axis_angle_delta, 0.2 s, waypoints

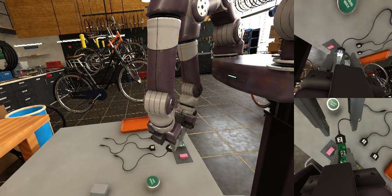R 331 34 53, 35 28 -89, 85 -50 18, 23. L 367 96 92, -7 -45 -89, 85 -49 18, 50. Camera 375 525 412, 10 -94 -32, -99 -8 -9

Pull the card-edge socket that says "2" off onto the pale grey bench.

right position: 0.0 0.0 0.0; gripper: 1.3
left position: -0.6 -0.6 -0.8; rotation: 0.41 -0.84 0.35 0.7
